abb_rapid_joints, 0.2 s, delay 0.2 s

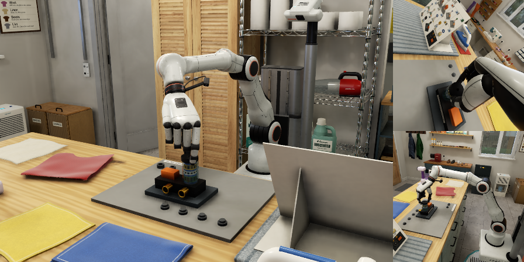R joints 12 24 65 7 85 -84, 716 -14 152, -2 1 -100, 74 68 -1, 25, tips 20 34 176, 22 99 178, 9 62 93, -14 58 84, -30 58 76. Torso joints 376. Base. Camera 1719 571 578, -84 -47 -29, -48 88 -2
MoveAbsJ [11.9,23.8,64.7,6.7,85.0,-83.5], vmax, fine, tool0;
g_MoveTo 24.7;
Set_thumb [20.1,34.3,176.2];
Set_index [21.8,98.8,177.6];
Set_middle [9.1,61.8,93.4];
Set_ring [-13.6,57.8,84.1];
Set_little [-30.1,57.9,75.7];
Set_torso [376.2];
Set_base [0.0,0.0,0.0];

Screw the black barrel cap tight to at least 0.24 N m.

MoveAbsJ [6.5,13.5,78.9,-3.2,61.5,-39.0], vmax, fine, tool0;
g_MoveTo 10.7;
Set_thumb [22.8,50.8,173.1];
Set_index [23.7,83.4,174.0];
Set_middle [9.2,63.5,89.8];
Set_ring [-14.3,59.4,80.5];
Set_little [-30.2,59.1,72.8];
